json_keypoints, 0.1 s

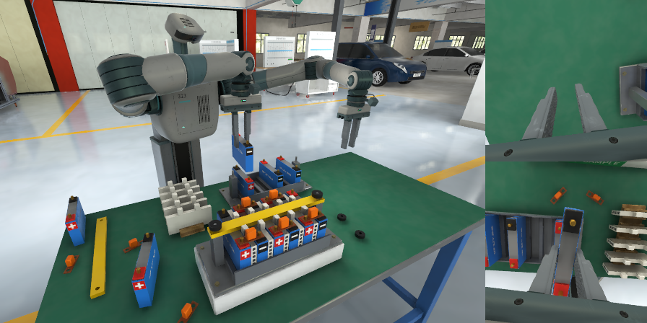R 463 -15 248, 0 0 -100, -35 -94 0, 27. L 641 420 178, 0 0 -100, -27 -96 0, 32. Base. Camera 1059 -518 538, -69 59 -42, 65 76 -2
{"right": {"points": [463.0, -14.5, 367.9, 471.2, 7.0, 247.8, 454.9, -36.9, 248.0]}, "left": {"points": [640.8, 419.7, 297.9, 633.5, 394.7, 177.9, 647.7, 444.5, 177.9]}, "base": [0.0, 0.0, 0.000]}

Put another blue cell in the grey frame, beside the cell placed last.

{"right": {"points": [447.9, 40.2, 344.1, 452.2, 58.2, 224.1, 442.2, 22.9, 224.0]}, "left": {"points": [640.7, 419.6, 297.7, 633.4, 394.6, 177.8, 647.6, 444.4, 177.7]}}
